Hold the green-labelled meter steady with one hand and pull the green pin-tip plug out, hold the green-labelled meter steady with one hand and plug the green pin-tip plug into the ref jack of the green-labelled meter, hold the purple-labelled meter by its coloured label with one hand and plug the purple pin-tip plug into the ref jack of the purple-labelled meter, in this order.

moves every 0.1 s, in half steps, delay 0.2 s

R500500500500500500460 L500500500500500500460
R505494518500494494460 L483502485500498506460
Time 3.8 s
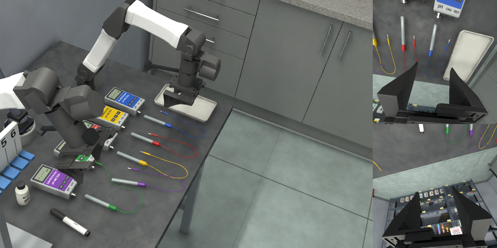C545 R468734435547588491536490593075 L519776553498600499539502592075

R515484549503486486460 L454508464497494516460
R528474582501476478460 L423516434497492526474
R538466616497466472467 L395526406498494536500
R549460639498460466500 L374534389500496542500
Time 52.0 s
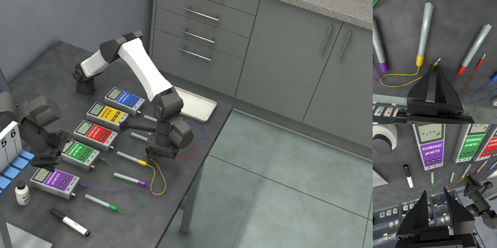C545 R438771467547587511519478596040 L505796513502600501535499594034

L479398629
L475420633500502506500
L476440613502502506500
L477454585500502504500
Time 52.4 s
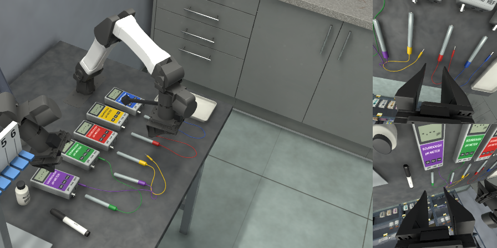C545 R438771467547587511519478596040 L506783527504600498534501594040

L481468553
hold
hold
L487494509
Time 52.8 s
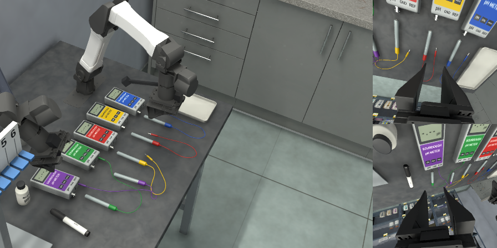C545 R438771467547587511519478596040 L504778537504600498533500594040

hold
hold
hold
hold
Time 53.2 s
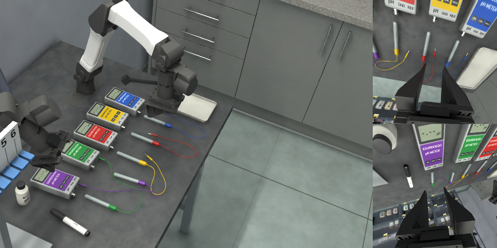C545 R438771467547587511519478596040 L504778537503600499534500594040

hold
hold
hold
hold
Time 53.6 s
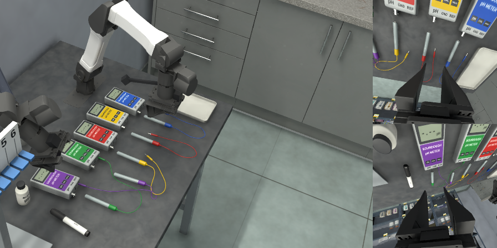C545 R438771467547587511519478596040 L504778537503600499534500594040

hold
hold
hold
hold
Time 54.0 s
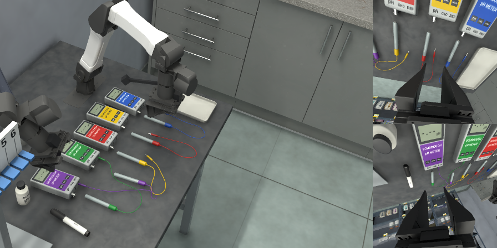C545 R438771467547587511519478596040 L504778537503600499534500594040

done
